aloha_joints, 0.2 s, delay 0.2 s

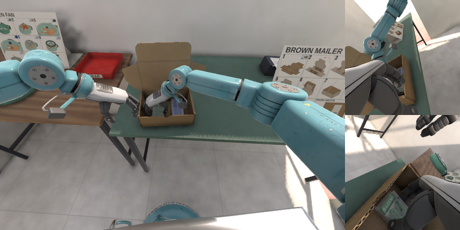R joints 80 14 -84 70 88 -52 -41, 554 28 30, 12 -3 -99, 3 100 -2, 48, tips 16 14 124, 21 77 125, 4 77 125. L joints 94 55 -85 118 95 -55 -12, 446 133 154, -3 -1 -100, -31 95 0, 57, tips 15 -11 125, 21 -83 126, 4 -83 125. Torso joints 250. Base. Camera 166 -7 513, 60 -6 -80, -9 -100 0
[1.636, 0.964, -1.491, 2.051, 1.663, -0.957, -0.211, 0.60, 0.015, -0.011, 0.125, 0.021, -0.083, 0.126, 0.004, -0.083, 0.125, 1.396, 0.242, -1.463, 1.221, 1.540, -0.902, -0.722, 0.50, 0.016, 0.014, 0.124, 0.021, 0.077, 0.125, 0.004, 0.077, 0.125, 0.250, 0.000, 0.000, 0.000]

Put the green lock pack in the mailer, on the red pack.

[1.636, 0.964, -1.491, 2.051, 1.664, -0.957, -0.212, 0.46, 0.015, -0.017, 0.125, 0.021, -0.077, 0.126, 0.004, -0.076, 0.126, 1.395, 0.242, -1.463, 1.220, 1.539, -0.902, -0.723, 0.52, 0.016, 0.012, 0.124, 0.021, 0.078, 0.125, 0.004, 0.078, 0.125, 0.250, 0.000, 0.000, 0.000]
